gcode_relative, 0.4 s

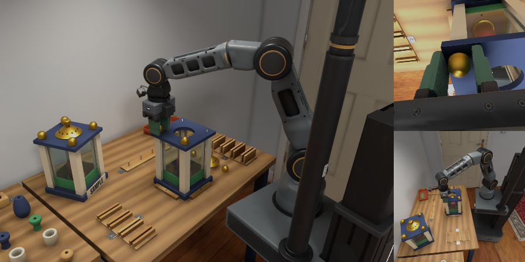R 436 269 999, 0 1 -100, 25 -97 -1, 33. Base. Camera -392 776 1516, 69 -55 -48, -61 -79 2

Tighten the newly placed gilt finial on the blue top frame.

G91 G1 X-0.2 Y-0.7 Z-0.2 A0.0 B-0.1 C4.3 S0.0
